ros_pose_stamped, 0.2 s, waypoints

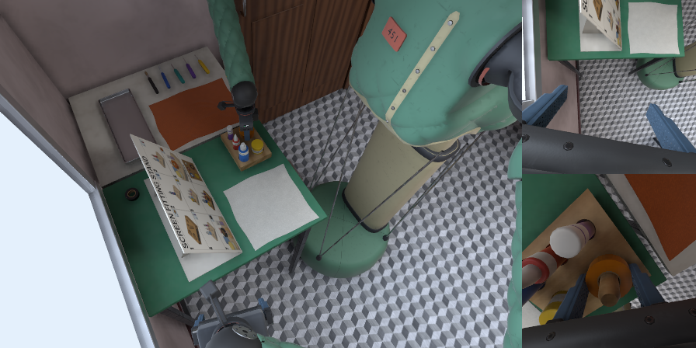R 373 -353 848, 0 0 -100, -42 -91 0, 55. L 713 244 1181, -10 -39 -92, -97 26 0, 110. Base. Camera 701 337 1880, -24 -42 -87, -87 49 0
right_pose: {position: {x: 0.3729, y: -0.3534, z: 0.8479}, orientation: {x: -0.976, y: 0.217, z: 0.001, w: 0.000}}
right_gripper: {position: 0.0553}
left_pose: {position: {x: 0.7132, y: 0.2443, z: 1.1810}, orientation: {x: 0.596, y: -0.776, z: 0.126, w: 0.163}}
left_gripper: {position: 0.1100}
base: {forward: 0.0000, left: 0.0000, turn_left: 0.000}

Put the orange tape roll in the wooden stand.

right_pose: {position: {x: 0.3732, y: -0.3533, z: 0.8479}, orientation: {x: -0.977, y: 0.213, z: -0.001, w: 0.001}}
right_gripper: {position: 0.0786}
left_pose: {position: {x: 0.7130, y: 0.2440, z: 1.1812}, orientation: {x: 0.597, y: -0.775, z: 0.126, w: 0.164}}
